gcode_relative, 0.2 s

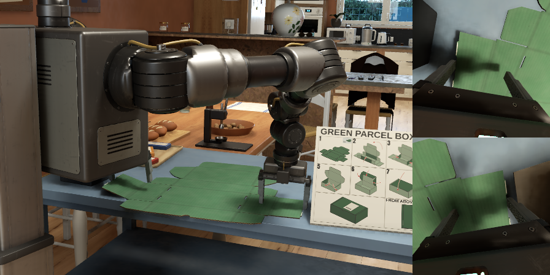R 617 -248 815, 15 8 -98, 31 -95 -3, 110. L 472 183 840, 18 0 -98, 31 -95 6, 110. Base. Camera -699 -874 1314, 81 55 -22, 56 -83 2

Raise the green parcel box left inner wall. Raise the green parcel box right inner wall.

T2 G91 G1 X5.5 Y-16.8 Z18.0 A-1.7 B-0.5 C0.0 S110.0
